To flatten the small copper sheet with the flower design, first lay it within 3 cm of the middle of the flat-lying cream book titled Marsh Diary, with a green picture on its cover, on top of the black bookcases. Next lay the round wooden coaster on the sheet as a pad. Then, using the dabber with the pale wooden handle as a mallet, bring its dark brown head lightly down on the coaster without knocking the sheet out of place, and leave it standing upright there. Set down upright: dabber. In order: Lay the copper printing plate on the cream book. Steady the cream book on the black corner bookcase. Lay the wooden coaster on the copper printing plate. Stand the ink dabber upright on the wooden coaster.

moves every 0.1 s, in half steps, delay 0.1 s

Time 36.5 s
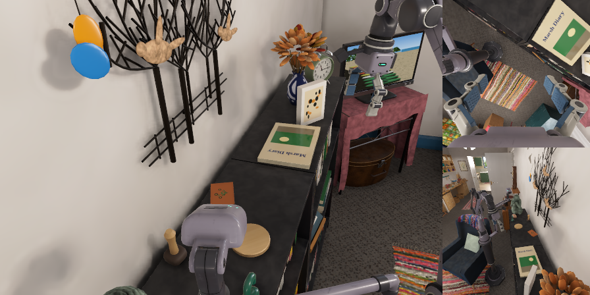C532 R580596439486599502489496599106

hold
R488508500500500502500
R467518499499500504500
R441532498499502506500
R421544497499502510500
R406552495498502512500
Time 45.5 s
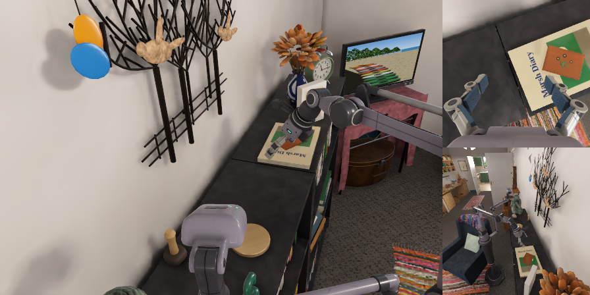C532 R533640461464586537570499571106

R458498403498478500500
R458500403498478500500
R460500403500478498500
R460502403500478498500
R458506403498480500500
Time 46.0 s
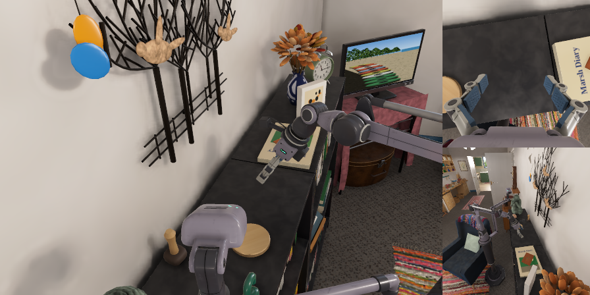C532 R521640435458586529555499584106

R458512403498480500500
R460514405498478500500
R460516403498478500500
R460520407498480498500
R461522409498480498500
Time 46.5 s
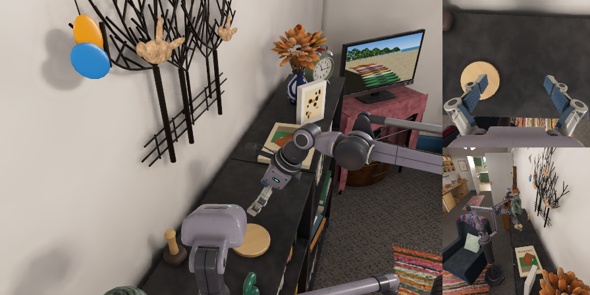C532 R509644406454587519536499593106

R467520422498482500500
R475518439498486500500
R484516462498492500500
R494516485
R498512498
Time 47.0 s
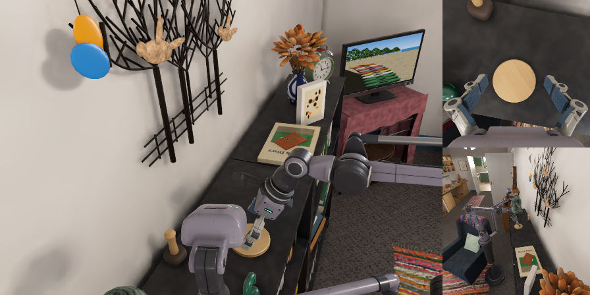C532 R502648390452587513525499597106

R500506500
hold
hold
hold
R500512500
R500524500
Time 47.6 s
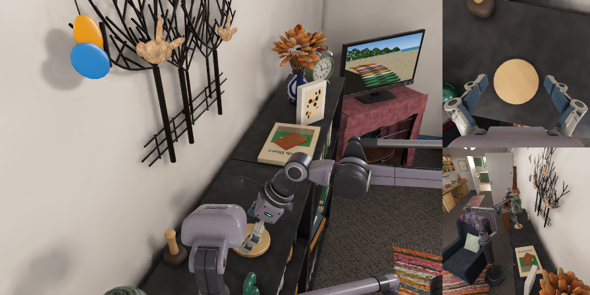C532 R502650390452587512525500597106

R500526500
R500524500
R500516500
hold
hold
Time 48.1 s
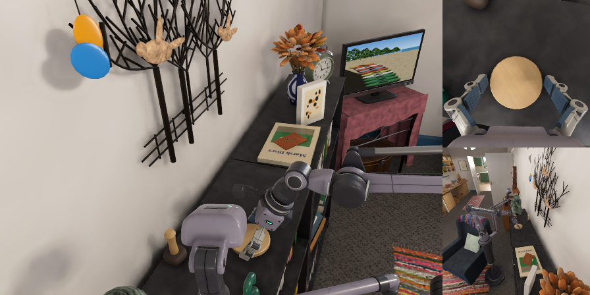C532 R502656390452587512525500597106

hold
R500500500500500500478
hold
hold
hold
R500500500
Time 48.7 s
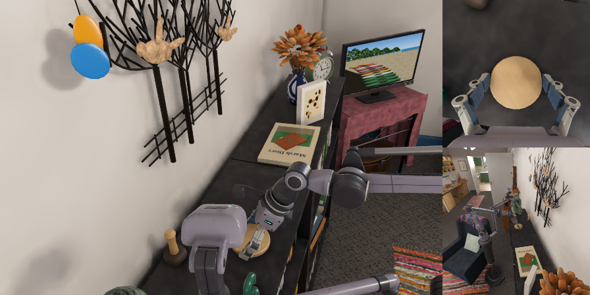C532 R502656390452587512525500597098

hold
R500492500
R500480500
R500464500
R500450500
R500456500
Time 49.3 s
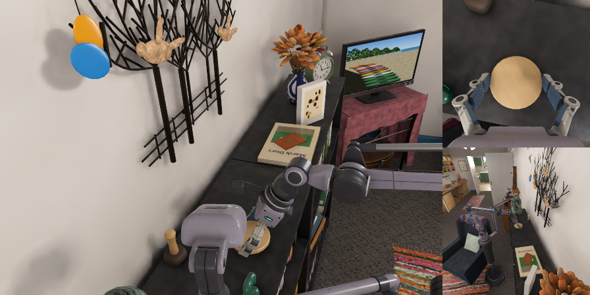C532 R502650390452587512525500597097

R500478500
R500494500
hold
hold
R509500521500504500500
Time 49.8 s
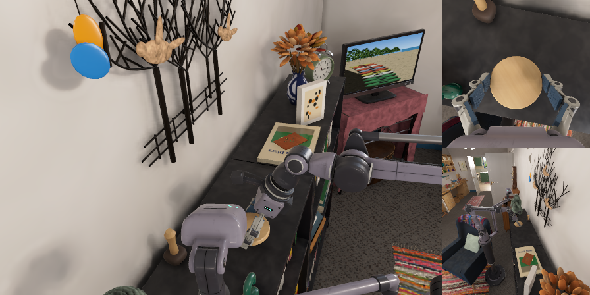C532 R502646390452587512525500597097

R518500544500508500500
R528500567500514500500
R534500586500520500500
R540498595500522500500
R542498599502522500500
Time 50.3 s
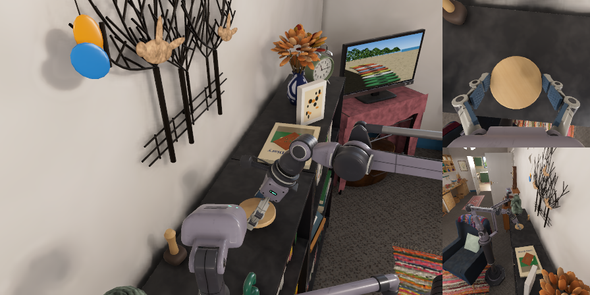C532 R510646408454587518538501593097

R543498601502522498500
R543498601502522498500
R542498599502522500500
R542500599500522500500
R541500601500524500500
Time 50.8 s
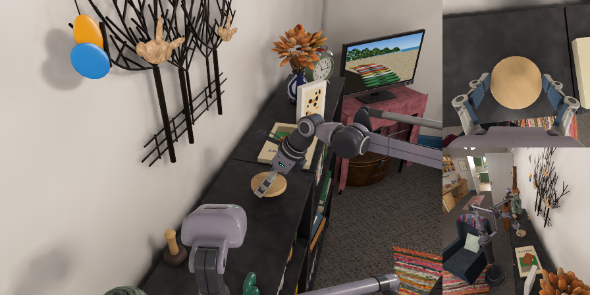C532 R521645432458587526554500584097

R540500599502522500500
R542498599502522500500
R542498599500522500500
R542498599500522500500
R542500599502522498500
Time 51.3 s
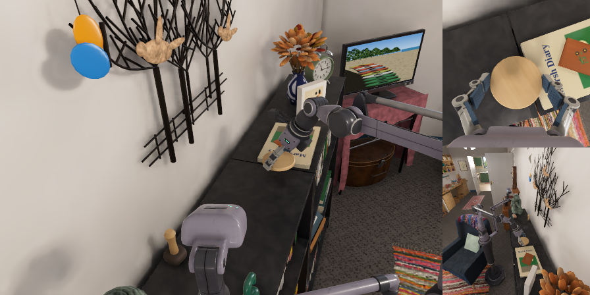C532 R532645459464587534570501572097

R542500599502524498500
R542500599502524500500
R542498599502522500500
R540500593502520500500
R530514572500516500500
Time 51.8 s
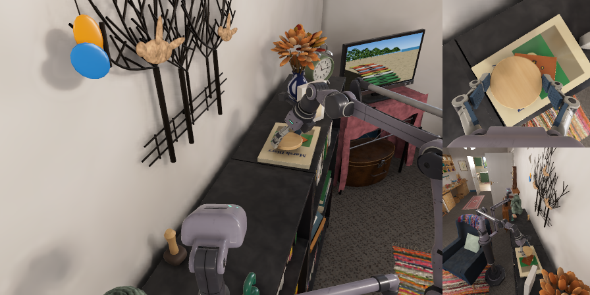C532 R545645488474587541584500554097

R521526546500510500500
R509530521
R503526506
R500516500
hold
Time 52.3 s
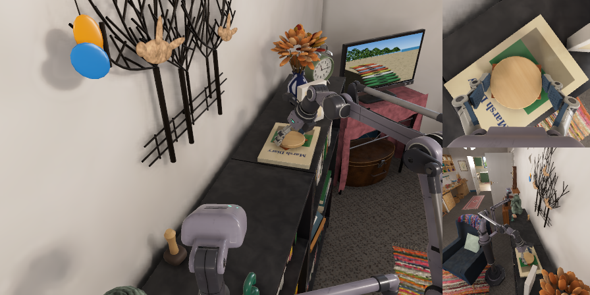C532 R548651495475587543586500550098

R500504500500500500500
hold
R500506500500500500510
R500506500500500500506
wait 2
R498496500
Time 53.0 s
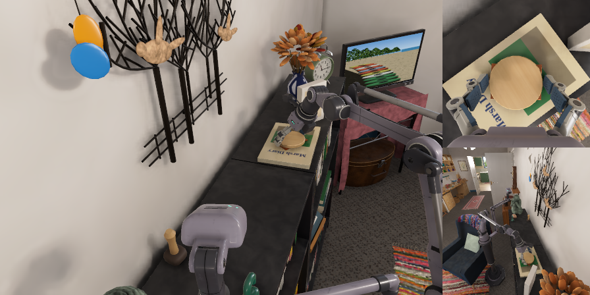C532 R548652495475587543586500550104

R498478498
R497458494500496500500
R484446476500490502500
R469444454503486504494
R454458432503484504500
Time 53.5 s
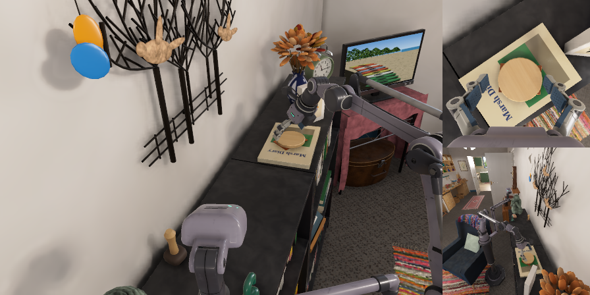C532 R544641490472586542583501556103

R444476417503480504500
R439488412503478504500
R441490411503478506493
R441488411503478506500
R441486411503478504500
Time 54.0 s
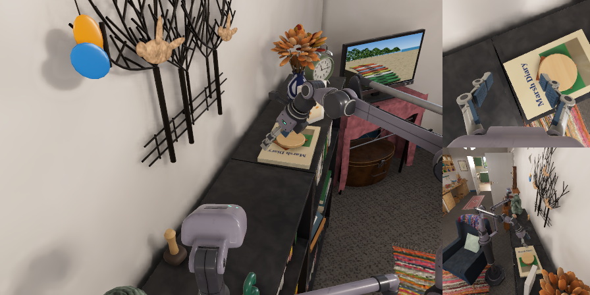C532 R530637469462584538572502569091

R439488412501480504500
R439488412501480506494
R441488411501478506500
R441488411503478504500
R441488411503478504500
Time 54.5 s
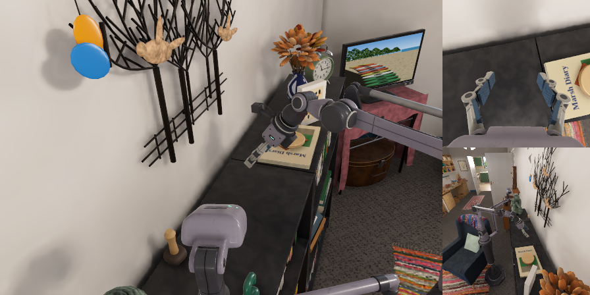C532 R512633443451582531556502583085

R441488411501478506500
R441488411501478506500
R441488411503478504489
R441488411503478504500
R441488411501478506500
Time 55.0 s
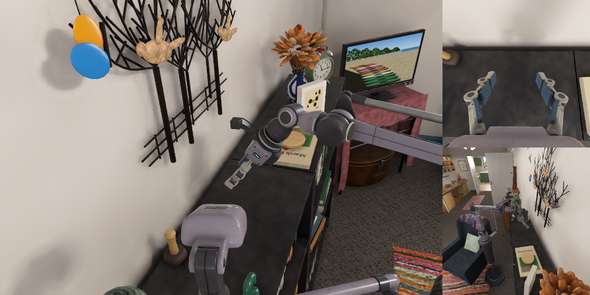C532 R496630419443579522538501592074

R441488411501478506500
R441488409501478504492
R441488409503478504500
R441488411503478506500
R443488415501480506500
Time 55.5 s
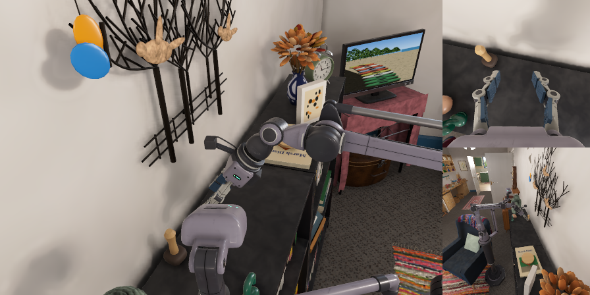C532 R479627395436576512519500598066

R446488419501480504500
R456490433501484504500
R469494454501488504500
R481502477
R487508492
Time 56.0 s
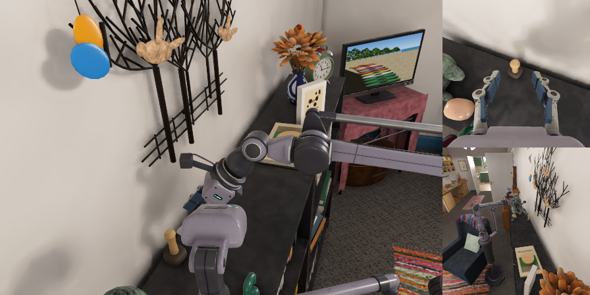C532 R469625380433574504507500600066

R494506501500498500500
hold
hold
hold
R486516502
R470530504500500500490
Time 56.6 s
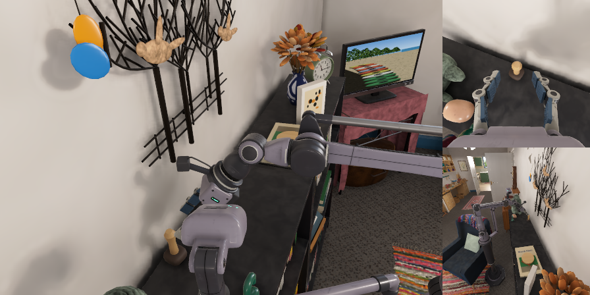C532 R468626380433574504506500600066

R462538503
R462540503500500500488
R470534502
R478524501
R488512500
